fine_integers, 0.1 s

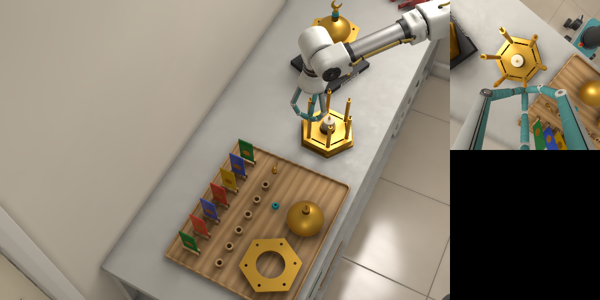R 524 -402 989, 1 1 -100, 0 100 1, 1, tips 0 -7 198, 7 3 198, -5 2 198. Base. Camera 268 535 2274, 28 -48 -83, -91 -40 -8
52438,-40181,98874,32,31313,96,83,0,-738,19818,720,338,19786,-460,223,19799,0,0,0

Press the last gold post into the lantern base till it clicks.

52141,-40285,97547,33,31433,117,0,0,241,19505,-698,-421,19272,736,-374,19384,10,4,0
